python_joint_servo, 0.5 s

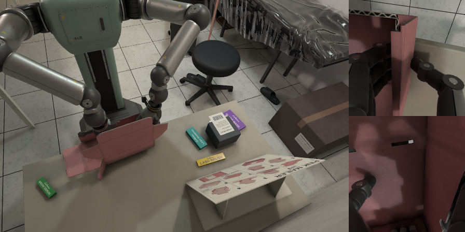R joints 109 12 -126 89 -55 29 -14, 521 -54 28, -17 8 -98, -99 -4 17, 93, tips 0 -57 144, 23 55 147, 0 54 147, -23 54 146. L joints 108 33 -123 103 -50 14 72, 536 123 31, 2 -25 -97, -4 97 -25, 14, tips 0 13 142, 23 -19 146, 0 -19 146, -23 -18 146. Torso joints 656. Base. Camera 1057 -25 898, -51 28 -81, 39 92 7
right.servo_j([1.894, 0.211, -2.205, 1.556, -0.966, 0.505, -0.248])
right.gripper.move(0.093)
right.move_thumb(0.000, -0.057, 0.144)
right.move_index(0.023, 0.055, 0.147)
right.move_middle(0.000, 0.054, 0.147)
right.move_ring(-0.023, 0.054, 0.146)
left.servo_j([1.879, 0.584, -2.152, 1.789, -0.876, 0.241, 1.260])
left.gripper.move(0.014)
left.move_thumb(0.000, 0.013, 0.142)
left.move_index(0.023, -0.019, 0.146)
left.move_middle(0.000, -0.019, 0.146)
left.move_ring(-0.023, -0.018, 0.146)
torso.move(0.656)
base.move(0.000, 0.000, 0.000)

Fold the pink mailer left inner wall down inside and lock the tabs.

right.servo_j([1.860, 0.186, -2.226, 1.498, -0.975, 0.566, -0.276])
right.gripper.move(0.089)
right.move_thumb(0.000, -0.054, 0.145)
right.move_ring(-0.023, 0.054, 0.147)
left.servo_j([1.880, 0.571, -2.149, 1.776, -0.904, 0.248, 1.261])
left.gripper.move(0.001)
left.move_thumb(0.000, -0.002, 0.135)
left.move_index(0.023, -0.004, 0.141)
left.move_middle(0.000, -0.005, 0.143)
left.move_ring(-0.023, -0.004, 0.142)
torso.move(0.655)
